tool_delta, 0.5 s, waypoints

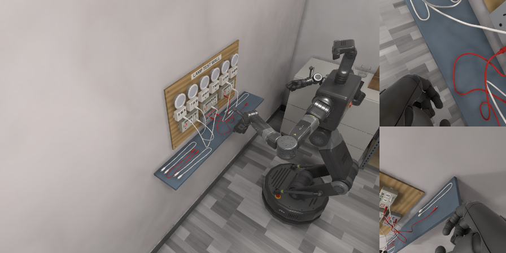R 706 1138 1620, -70 6 -72, -66 33 67, 9, tips 18 30 107, 18 64 108, 7 43 74, -10 41 66, -22 39 60. L 267 1163 1264, 16 54 83, 56 -74 38, 9, tips 18 -30 107, 18 -64 107, 7 -44 74, -10 -40 66, -21 -39 59. Base. Camera 2149, -3 68 73, 100 5 0

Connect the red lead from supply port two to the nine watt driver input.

R500501500500500500499t500501499i500500500m500500499r500500499l500500500 L460574598503470561501t500500500i500500500m500500500r500500500l501500500 B500500500
